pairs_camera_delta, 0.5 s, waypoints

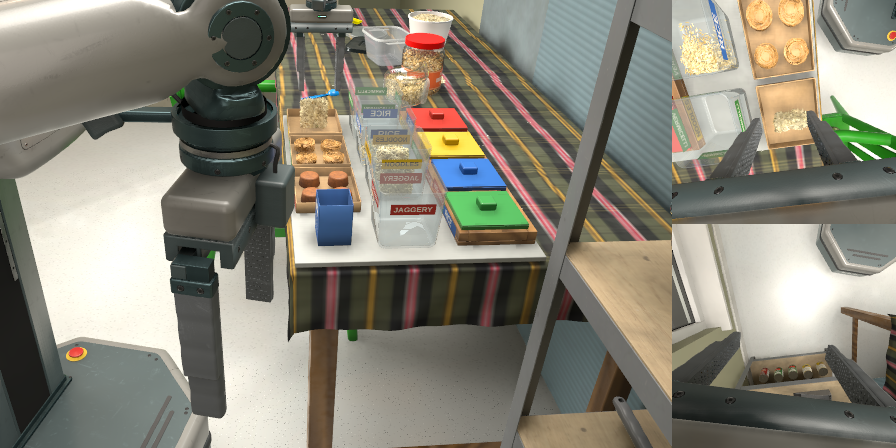R -82 94 530, -4 85 53, 17 -51 84, 128. L -36 -306 1403, -4 86 52, -99 2 -10, 67. Base. Camera 607, 4 -85 -52

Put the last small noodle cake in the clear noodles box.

R: position x=+0 y=+0 z=+0 | L: position x=-12 y=+1 z=+24 rotation rx=+0.4 ry=-0.1 rz=+0.1 | base forward=+0 left=+0 turn_left=+0.0
